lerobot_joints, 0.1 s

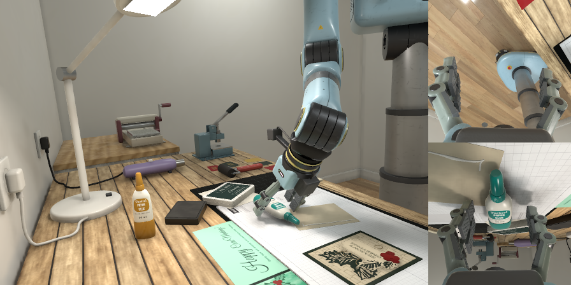R joints 22 -2 52 -26 -100 -44, 380 -320 22, -41 -42 -81, 72 -69 0, 74. L joints 26 0 88 0 -114 0, 501 241 210, 0 0 -100, 0 -100 0, 104. Torso joints 592. Camera 983 -208 287, -91 -37 -19, -36 93 -7
{"right_j1.pos": 22.2, "right_j2.pos": -1.7, "right_j3.pos": 51.8, "right_j4.pos": -26.1, "right_j5.pos": -99.6, "right_j6.pos": -43.6, "right_grip.pos": 71, "left_j1.pos": 26.1, "left_j2.pos": 0.0, "left_j3.pos": 88.1, "left_j4.pos": -0.1, "left_j5.pos": -113.8, "left_j6.pos": 0.0, "left_grip.pos": 100, "t1.pos": 591.7}

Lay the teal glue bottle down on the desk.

{"right_j1.pos": 22.1, "right_j2.pos": -1.8, "right_j3.pos": 52.2, "right_j4.pos": -26.1, "right_j5.pos": -99.9, "right_j6.pos": -43.6, "right_grip.pos": 72, "left_j1.pos": 26.1, "left_j2.pos": 0.0, "left_j3.pos": 88.1, "left_j4.pos": -0.1, "left_j5.pos": -113.8, "left_j6.pos": 0.0, "left_grip.pos": 100, "t1.pos": 591.7}
